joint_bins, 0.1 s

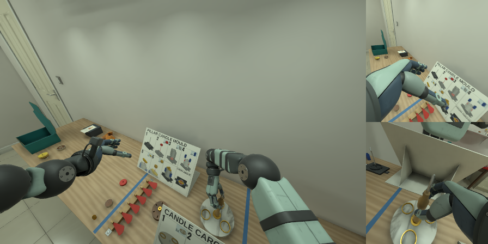R joints 106 -8 11 60 4 -93 -126, 449 -137 151, -28 -45 -85, -84 55 -1, 38, tips 13 14 104, 20 65 106, 5 65 105, -8 34 56. L joints 168 69 52 144 72 17 50, 453 252 440, 63 -55 -55, -66 -75 0, 81, tips 13 10 103, 18 -89 104, 3 -89 105, -11 -90 102. Torso joints 789. Base. Camera 144 9 747, 86 7 -51, 8 -100 0

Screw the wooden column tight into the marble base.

128 128 128 128 128 128 128 121 128 128 128 128 127 129 128 128 128 128 128 128 128 128 128 128 128 128 128 255 128 128 128 128 128 128 128 128 128 128 128 128 128 128 128 128
